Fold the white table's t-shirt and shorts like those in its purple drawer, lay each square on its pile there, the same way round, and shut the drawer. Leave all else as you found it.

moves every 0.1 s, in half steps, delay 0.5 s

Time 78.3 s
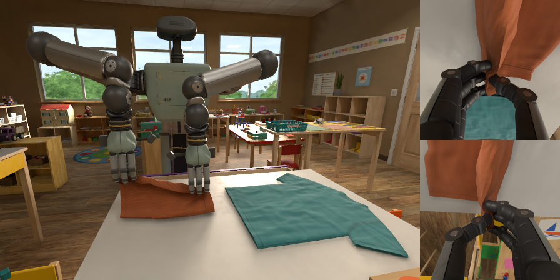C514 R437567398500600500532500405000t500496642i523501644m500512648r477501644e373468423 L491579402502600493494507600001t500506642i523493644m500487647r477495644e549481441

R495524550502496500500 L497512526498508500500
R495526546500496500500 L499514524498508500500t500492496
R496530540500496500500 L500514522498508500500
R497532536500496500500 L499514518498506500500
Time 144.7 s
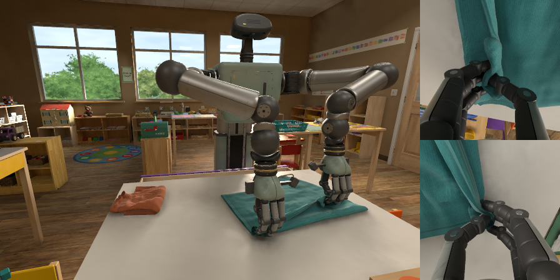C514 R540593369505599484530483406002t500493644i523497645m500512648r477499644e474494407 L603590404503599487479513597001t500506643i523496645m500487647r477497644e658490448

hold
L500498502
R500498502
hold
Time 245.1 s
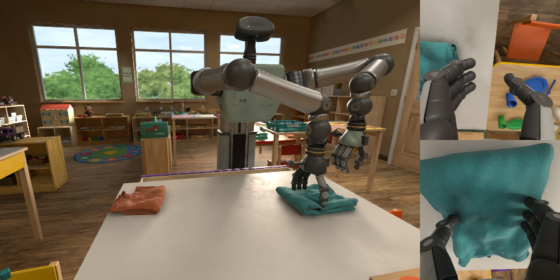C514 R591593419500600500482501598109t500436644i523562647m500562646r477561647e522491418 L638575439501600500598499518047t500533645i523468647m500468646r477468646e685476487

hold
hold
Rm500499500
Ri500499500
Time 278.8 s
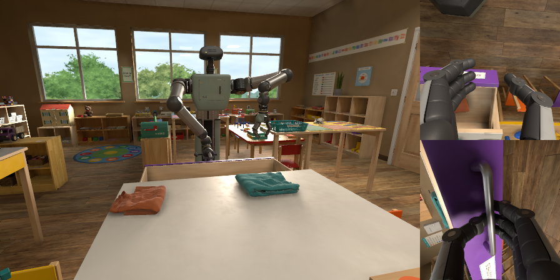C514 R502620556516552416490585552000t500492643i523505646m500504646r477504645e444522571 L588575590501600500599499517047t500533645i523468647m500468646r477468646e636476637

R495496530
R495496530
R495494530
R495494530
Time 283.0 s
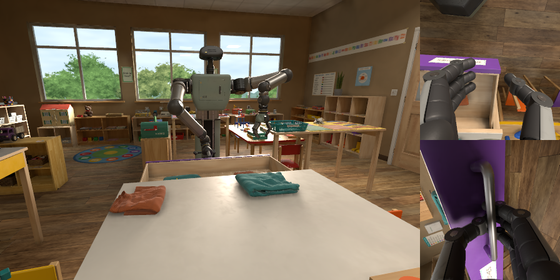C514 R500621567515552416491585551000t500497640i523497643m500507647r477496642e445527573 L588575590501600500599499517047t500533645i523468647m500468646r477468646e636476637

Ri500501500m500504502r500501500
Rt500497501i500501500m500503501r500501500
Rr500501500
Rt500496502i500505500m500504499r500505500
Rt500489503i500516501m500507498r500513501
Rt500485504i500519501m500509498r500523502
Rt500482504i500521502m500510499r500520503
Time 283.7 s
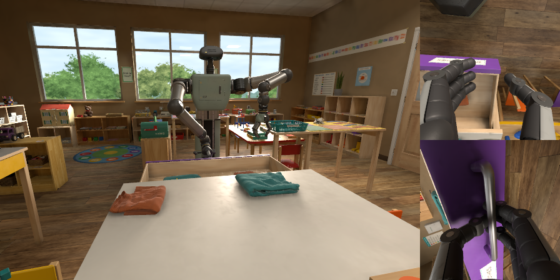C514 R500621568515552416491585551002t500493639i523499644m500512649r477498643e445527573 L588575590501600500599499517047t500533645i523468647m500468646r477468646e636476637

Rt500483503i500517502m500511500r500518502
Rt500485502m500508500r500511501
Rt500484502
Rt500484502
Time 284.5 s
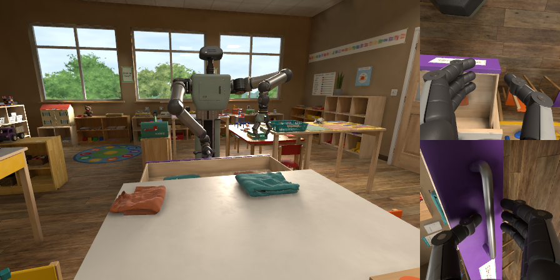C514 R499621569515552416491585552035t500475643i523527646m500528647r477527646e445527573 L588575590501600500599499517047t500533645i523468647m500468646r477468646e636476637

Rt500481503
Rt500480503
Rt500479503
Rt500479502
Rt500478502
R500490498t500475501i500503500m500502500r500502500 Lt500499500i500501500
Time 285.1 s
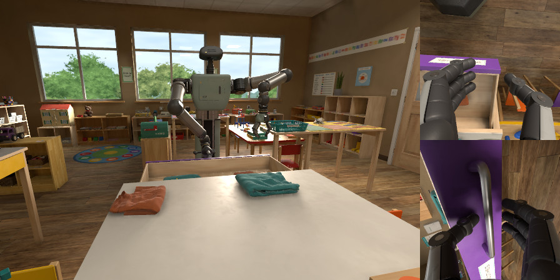C514 R499621569515552416490585552038t500472643i523527646m500528646r477528646e445528573 L588575590501600500599499517047t500533645i523468647m500468646r477468646e636476637

R498480514500500498500t500474501 Lt500495499i500502500m500502500r500502500
R496474526500498498500t500477501 Lt500499500i500501500m500500501r500501500
R495474532e479510505 Lm500501500
R494476535t500502500e470524511
R492478537t500515500
R493474531504494503500t500519499
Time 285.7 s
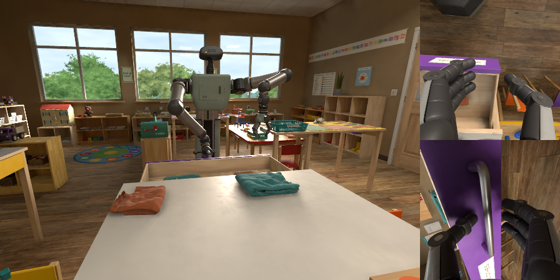C514 R499620571515553416491585552051t500461645i523529646m500529646r477529646e444528573 L588575590501600500599499517046t500532645i523469647m500468646r477469646e636476637

R493470519511484508500t500516499
R494468511516478511500
R494468509516476511500e458452485
R495468507514474511500t500503500e464452488
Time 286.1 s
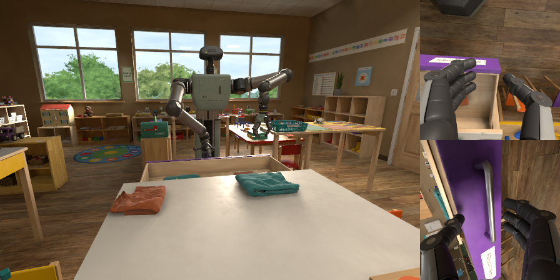C514 R498615578516553417491585552060t500452646i523530646m500529646r477529646e440531575 L588575590501600500599499517044t500532645i523469647m500469646r477469646e636476637

R495468507512474510500
R495468505510476510500
R495470503508476512500
R498470502506476511500
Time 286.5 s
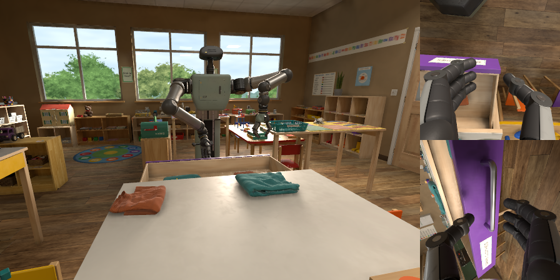C514 R497609581523561424479579557046t500466645i523530646m500529646r477530646e432523572 L588575590501600500599499517044t500532645i523469647m500470646r477469646e636476637

R498468500506476511500e523410484
R498470498504476511500e539388486
R499472494504478513500e549386496
R500470490502478512500e524404504
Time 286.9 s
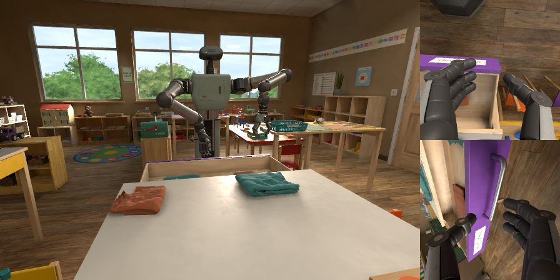C514 R497602583532570436460571558044t500468645i523530646m500529646r477530646e429511569 L588575590501600500599499517044t500532645i523469647m500470646r477469646e636476637

R502470490502478511500e484428509
R500472488500478510500e456456511
R501472484500478510500e447468511
R501474480500478512500e447480511
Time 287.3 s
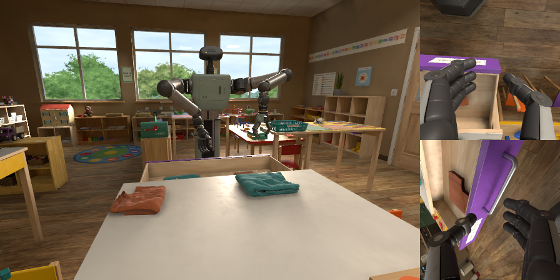C514 R497596582537575445444565551044t500468645i523530646m500530646r477530646e437489566 L588575590501600500599499517044t500532645i523469647m500470646r477469646e636476637

R500476478498480512500e451484512
R498476475498482512500e455486513
R496476473498482514500e462490512
R495478469498482514500e462494512 L492498499
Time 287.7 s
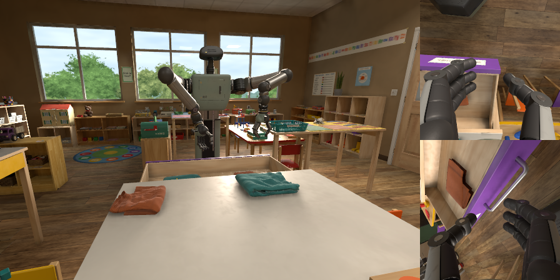C514 R498590579539579452431559541044t500468645i523530646m500530646r477530646e430478568 L588575590501600500599499517044t500532645i523469647m500470646r477469646e636476637

R491480468498484514500e468496511 L483498495500502500500
R487482467499486516500e472500509 L471500491500504500500
R484482463499488516500e472502509 L464500488500506500500
R482484462499488516500e470506509 L456500486500506500500
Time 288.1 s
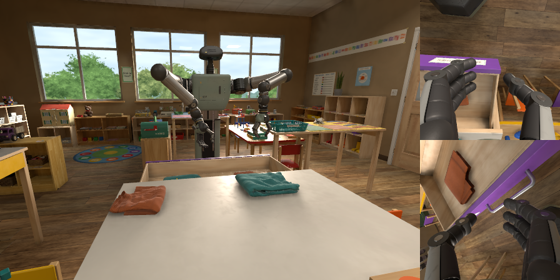C514 R498585574538582457420552529044t500468645i523530646m500530646r477530646e421474571 L588575590501600500599499517044t500532645i523469647m500470646r477469646e636476637

R478486460501490516500e476506508 L450500483500506500500
R474488459503492517500e487502506 L444500480500506500500
R474488459503494517500 L441500480498508500500
R473490457503494517500 L435500477498510500500
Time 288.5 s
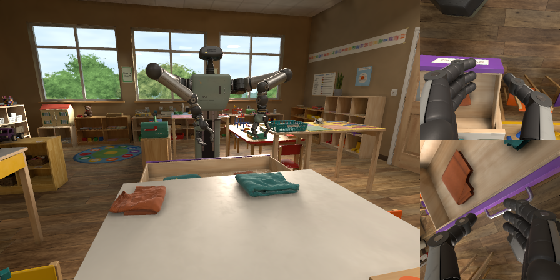C514 R495581566533586460412543519044t500468645i523530646m500530646r477530646e414474573 L583575588501600500599499514044t500532645i523469647m500470646r477469646e633475632

R473490457503496517500 L431502476500510500500
R471492457505498517500 L425502473500510502500
R471494457508498515500 L421502473500510502500e435498442
R471494455510500514500 L420500470500510500500e428494443
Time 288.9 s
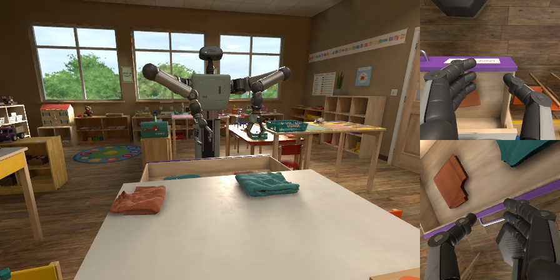C514 R490579557524590463406531514044t500468645i523530646m500530646r477530646e410473575 L571575583501600500600499509044t500532645i523469647m500470646r477469646e625473621

R469494456510502512500e505508497 L416500470500512500500e426500445
R471496457512504512500e505516493 L414502469498512502500e425506451
R473498457512504510500 L412502469498512502500e421506454
R473496457512506510500 L412502469500512500500e418508458
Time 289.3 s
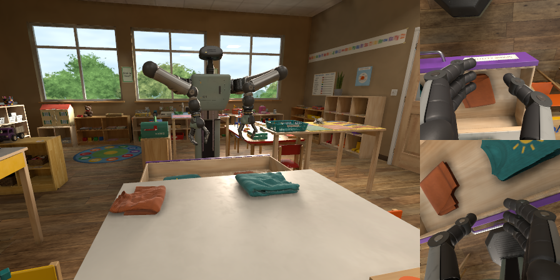C514 R484578548515593467403520512044t500468645i523530646m500530646r477530646e411470575 L557576578500600500600500502044t500532645i523469647m500470646r477469646e613473608

R475496457513508508500 L412502469500512500500e415506463
R475498457513508506500 L412502469500512502500
R475498457515510505500 L414500469498512502500
R475498457516512503500 L418502470498510500500
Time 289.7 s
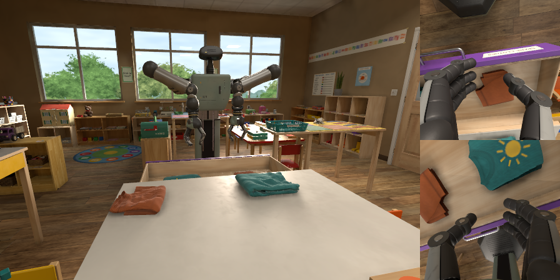C514 R477577537505597477402509515044t500468645i523530646m500530646r477530646e412471575 L536577570500600500600500492044t500532645i523469647m500470646r477469646e596473597

R477500458514514500500 L420502472500510500500
R476500459514514498500 L421502473500510502500
R476500459515516496500 L425500473498510502500
R483500469511514498500 L431500476498510500500e419504498
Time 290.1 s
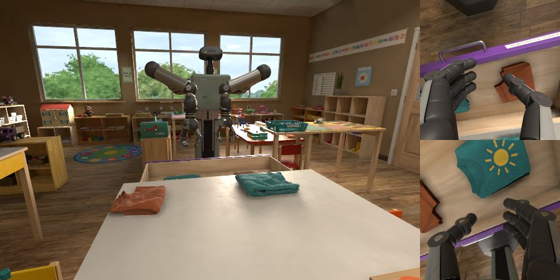C514 R472577528500599486402503521044t500468645i523530646m500530646r477530646e416472573 L519577564500600501599500485044t500532645i523469647m500470646r477469646e578474590

R492498486 L435502479500510500500
L441500480500508502500
L448500483498508502500
L454500484498508502500
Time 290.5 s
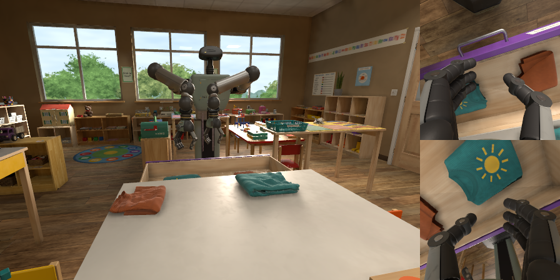C514 R466578519499600498405500531044t500468645i523530646m500530646r477530646e421475571 L501578557500600500597500477044t500532645i523469647m500470646r477469646e560477587

L458500485500506500500
L466500488500504500500
L471500491
L481498495498502502500
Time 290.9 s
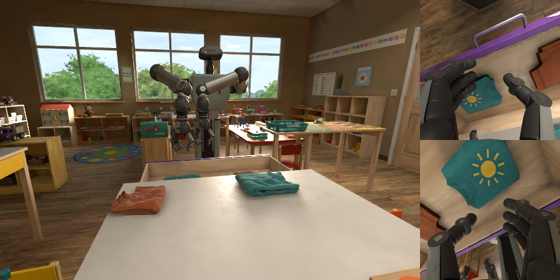C514 R464578516500600501406499535044t500468645i523530646m500530646r477530646e423476570 L487579552500600500596500470044t500532645i523469647m500470646r477469646e544479588

hold
hold
L504498503500500500500
L502498502
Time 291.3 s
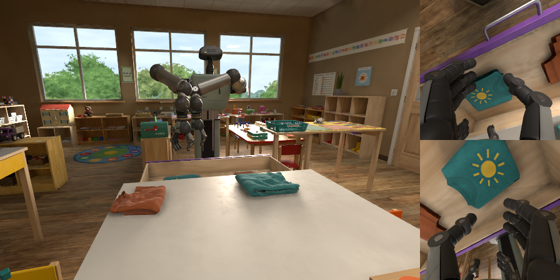C514 R464578516500600501406499535044t500468645i523530646m500530646r477530646e423476570 L478579548500600501594500466044t500532645i523469647m500470646r477469646e533481590

hold
hold
hold
L504498503
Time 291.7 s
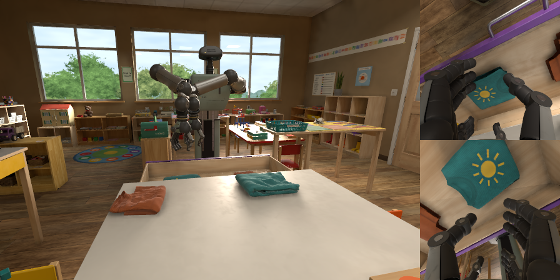C514 R464578516500600501406499535044t500468645i523530646m500530646r477530646e423476570 L476579548500600500594500465044t500532645i523469647m500470646r477469646e532481591

R504496503 L506498503
R506496503 L508498503
hold
hold
hold
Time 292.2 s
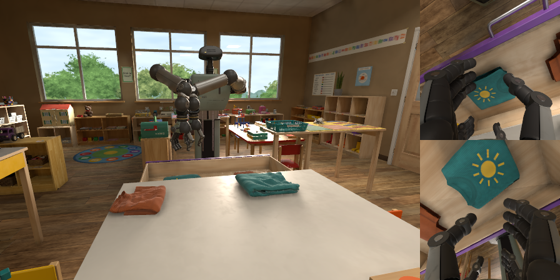C514 R464578516500600501406499535044t500468645i523530646m500530646r477530646e423476570 L476579548500600500594500465044t500532645i523469647m500470646r477469646e532481591

B501499501
L501498504 B505497504
B511492511
B519487518
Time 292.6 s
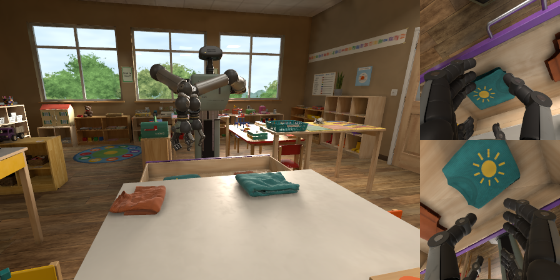C514 R465577516500600501406499535044t500468645i523530646m500530646r477530646e423475570 L477579548500600500594500465044t500532645i523469647m500470646r477469646e533481590

B527482525
B534478530
B539474535
B543471540
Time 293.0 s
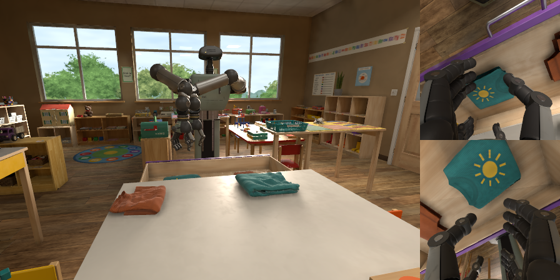C514 R467577512500600501406500533044t500468645i523530646m500530646r477530646e424476567 L478579545500600500595500468044t500532645i523469647m500470646r477469646e533481589

B547469544
B550468547
B553466549
B554465550
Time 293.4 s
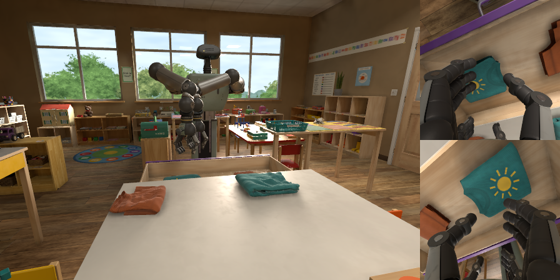C514 R476578492500600501403499524044t500468645i523530646m500530646r477530646e428476545 L484579525500600500597500477044t500532645i523469647m500470646r477469646e534481577

B554465550
B553466549
B551468546
B547470543
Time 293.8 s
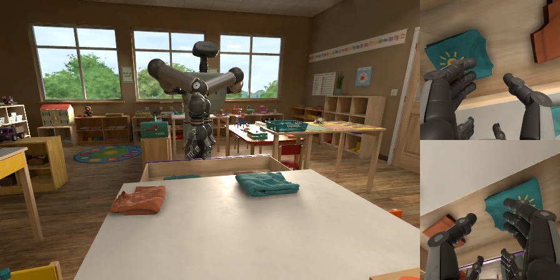C514 R494578466500600501400499509044t500468645i523530646m500530646r477530646e438476512 L497579501500600500600500491044t500532645i523469647m500470646r477469646e539481559

B543472540
B537475535
R498496506 B532479530
B525483524
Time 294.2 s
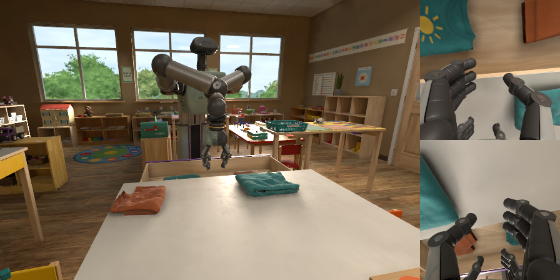C514 R515578443499600501400499495044t500468645i523530646m500530646r477530646e453475480 L513579477500600500600500506044t500532645i523469647m500470646r477469646e547481541

B518487517
B511492510
hold
hold
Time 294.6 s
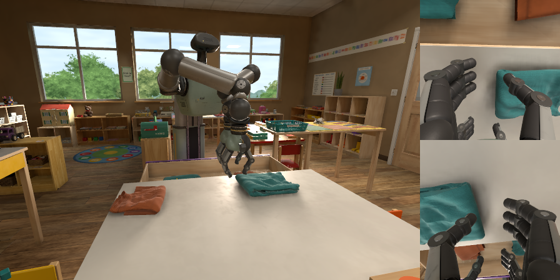C514 R531578430499600501401499486044t500468645i523530646m500530646r477530646e468475457 L525579463500600500599500515044t500532645i523469647m500470646r477469646e555481528

hold
hold
hold
hold
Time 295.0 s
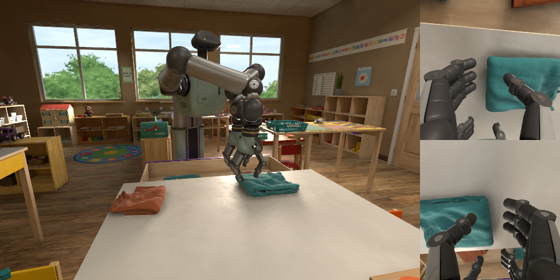C514 R537578425499600501402499482044t500468645i523530646m500530646r477530646e473475450 L530579458500600500598500519044t500532645i523469647m500470646r477469646e557481524

hold
hold
hold
B498497500
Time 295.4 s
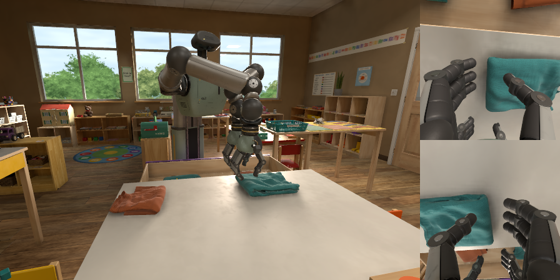C514 R536578425499600501402499482044t500468645i523530646m500530646r477530646e473476451 L530579459500600500598500518044t500532645i523469647m500470646r477469646e557481525

B493489500
B489483500
B490485500
hold
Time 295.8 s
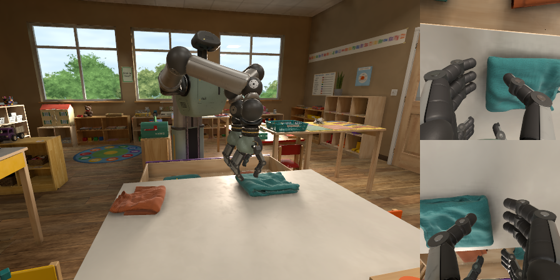C514 R536578425499600501402499482044t500468645i523530646m500530646r477530646e473475451 L530579459500600500598500518044t500532645i523469647m500470646r477469646e557481524

hold
hold
hold
hold
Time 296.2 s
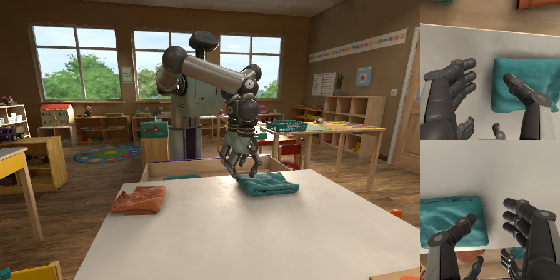C514 R528577424500600501402500482044t500468645i523530646m500530646r477530646e466475450 L522579458501600500598499518044t500532645i523469647m500470646r477469646e550481524

hold
hold
hold
hold
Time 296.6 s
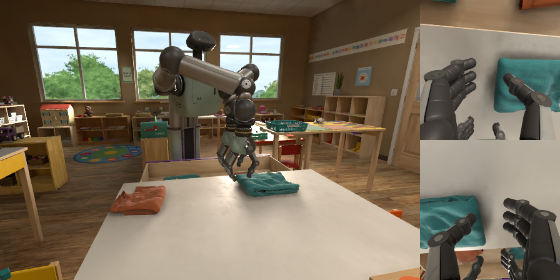C514 R531578425499600501402499482044t500468645i523530646m500530646r477530646e467476450 L525579458500600500598500519044t500532645i523469647m500470646r477469646e551481524

hold
R507504504500500497500t500503500i500497500m500498500r500498500 L505504504500500497500t500498500i500503500m500503500r500503500
R513512506502500494500i500499500m500499500r500499500 L510510503500500494500t500497500i500501500m500501500r500501500
R520522507504500493500t500511497i500495499m500495499r500495499 L517516501498500493500t500492499i500504500m500503500r500503500
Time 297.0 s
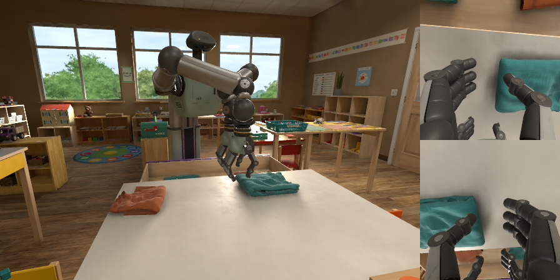C514 R529578424499600501402500482044t500468645i523530646m500530646r477530646e466475450 L523579458500600500598500518044t500532645i523469647m500470646r477469646e550481524

R528526508505500491500t500501500i500499500m500499500r500499500 L523518501498500490500t500499500i500502500
R530528508503500490500t500506499i500497500m500497500r500497500 L524520502498500490500t500495499i500503500m500503500r500503500
R530526508503500490500t500496501i500500501m500501501r500501501 L521520503498500490500t500502500i500501500m500501500r500501500e495524496
R523522507504500493500t500497501 L519516503498500490500i500499500e495528496
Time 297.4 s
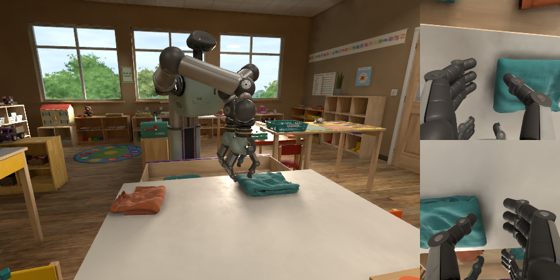C514 R531579425501600502402501482041t500470645i523529646m500529646r477529646e466477450 L525580458502600500598498518042t500531645i523471647m500471646r477471646e549482523

R518514507502500494500 L513512503498500493500i500499500e494522498
R510506506501500496500 L507506504e494516498
L503500503500500497500
R500498503
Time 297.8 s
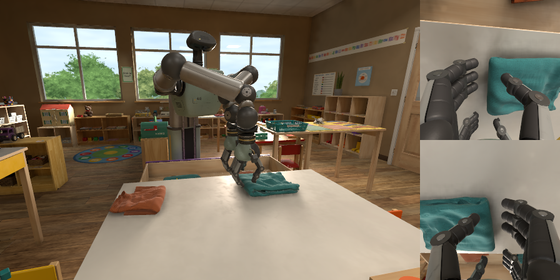C514 R539586426509599506402510482035t500474644i523527646m500527646r477527646e468482449 L530585458510600498598491519036t500527644i523473646m500473646r477473646e549485523

hold
hold
hold
hold
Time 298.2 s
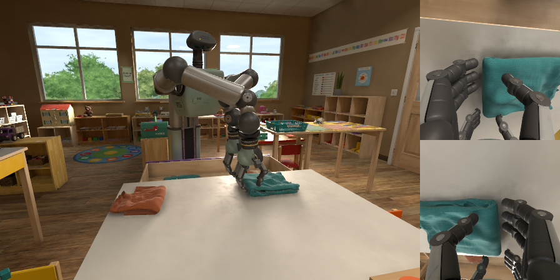C514 R540588426511599506402512482038t500471645i523527647m500527647r477527647e469483449 L532587457513599498597488519038t500529644i523473647m500473646r477473646e549487523

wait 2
R500502503 L497502503
R499508504 L499508504
R499514504 L499514504e500522497
R499518504 L500518506e500528497
R499518504 L499518507
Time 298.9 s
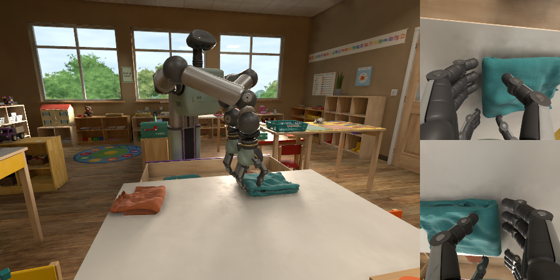C514 R540588426511599506402512482038t500471645i523527647m500527647r477527647e469484449 L532587457513599498597488519038t500529644i523473647m500473646r477473646e548488522

R499516504 L498516506499500502500
R496516505 L498516506
R497510503 L502512504
hold
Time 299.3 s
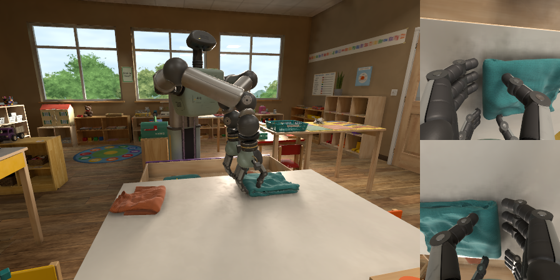C514 R540592427511599507402512482038t500471645i523527647m500527647r477527647e469486449 L531590458513599498597488519038t500529644i523473647m500473646r477473646e549491522

R500502503t500499500 L499500504
hold
Lt500501501
hold
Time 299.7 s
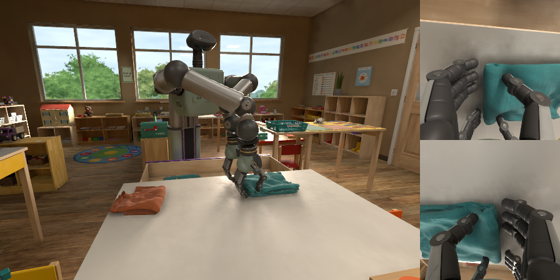C514 R540594427511599506402512482038t500471645i523527647m500527647r477527647e470488449 L531594458512599498598488519038t500529644i523473647m500473646r477473646e549493522

L500500503
hold
R499500504
R499502504 L502500504
R500502503 L502502504
hold
R500502503 Lt500499500
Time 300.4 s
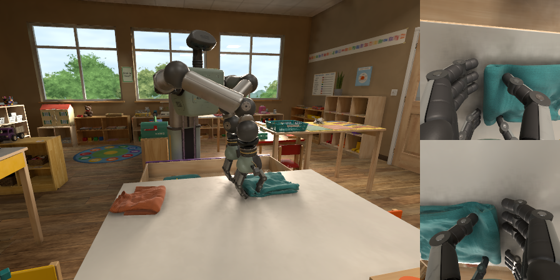C514 R540595427511599506402512482039t500471645i523527647m500527647r477527647e470488449 L531594458512599498598488519039t500530645i523473647m500473646r477473646e549494522

Rt500499501 L500502503
R500502503
hold
Lt500501500
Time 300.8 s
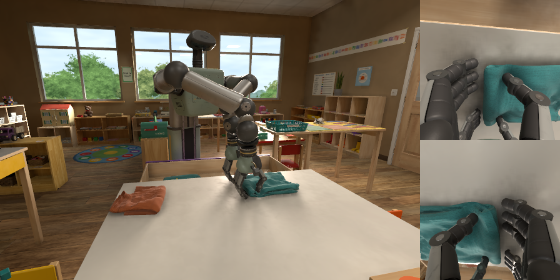C514 R540595427511599506402512483039t500471645i523527647m500527647r477527647e470488449 L531594458512599498598488519038t500529645i523473647m500473646r477473646e549494522

hold
R499504504
Rt500498500
hold
Ri500501500
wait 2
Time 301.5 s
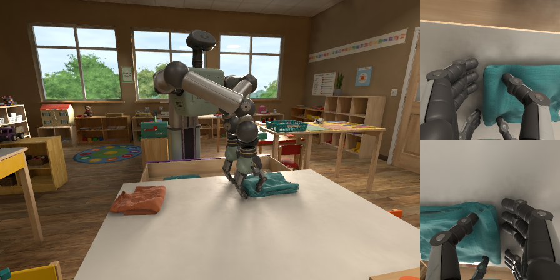C514 R540595427512599506402513483038t500471645i523527647m500527647r477527647e470488449 L531595458513599498597488519038t500529645i523473646m500473646r477473646e549494522

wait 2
Rm500499500r500499500
R502502504t500500501i500500501 L502500504t500499500
R505502504t500505499i500498499m500497499r500497499 L505502504t500495499i500502500m500502500r500502500
R505504504t500510498i500495499m500495499r500495499 L505502504t500490497i500505499m500504499r500505499
R505504504t500515496i500491498m500491498r500491498 L505502504t500485495i500508498m500508498r500508498
R503502505t500512497r500493499 L505502504t500487497m500507499
R502502504t500514495i500492498m500492498r500492498 L505500504t500488497i500507499m500507499r500507499
R502502504t500511497i500493499m500493499r500493499 Lt500490497i500506499m500506499r500506499
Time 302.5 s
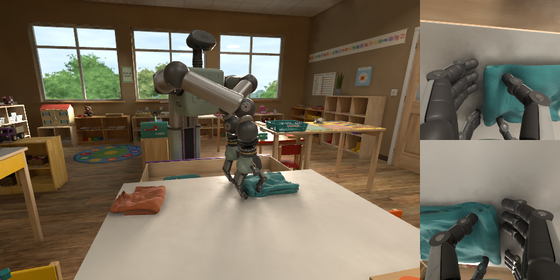C514 R540595427511599506402512483037t500472645i523527647m500526647r477526647e470488449 L531595458513599498598488519037t500528645i523473646m500473646r477473646e549494522

R502504504i500494499r500494499 L503500503t500491497i500506499m500506499r500506499
R503502503t500507498i500495499m500494499r500494499 L505500504t500492498i500505499m500506499r500506499
R503502503t500506499i500496500m500494499 L506500505i500504500
R505504504t500507498i500496500m500494499r500495499 L505502504t500494499i500504500m500506499r500504500
